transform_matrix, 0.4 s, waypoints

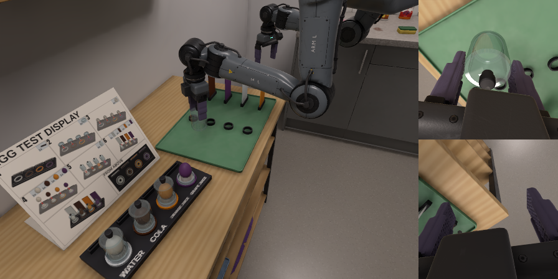R 523 -148 152, 0 0 -100, 0 -100 0, 94. L 302 396 178, 1 -1 -100, 99 -13 1, 57. Base. Camera -367 797 680, 65 -43 -63, -58 -81 -4
right matrix: 1.000 0.000 -0.001 0.523 0.000 -1.000 0.001 -0.148 -0.001 -0.001 -1.000 0.152; gripper: 0.094
left matrix: 0.125 0.992 0.005 0.302 0.992 -0.125 -0.006 0.396 -0.005 0.006 -1.000 0.178; gripper: 0.057
base: 0.000 0.000 0.000

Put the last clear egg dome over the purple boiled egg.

right matrix: 1.000 0.000 0.000 0.523 0.000 -1.000 0.000 -0.148 0.000 0.000 -1.000 0.152
left matrix: 0.102 0.995 -0.005 0.198 0.995 -0.102 0.003 0.522 0.002 -0.005 -1.000 0.186; gripper: 0.051
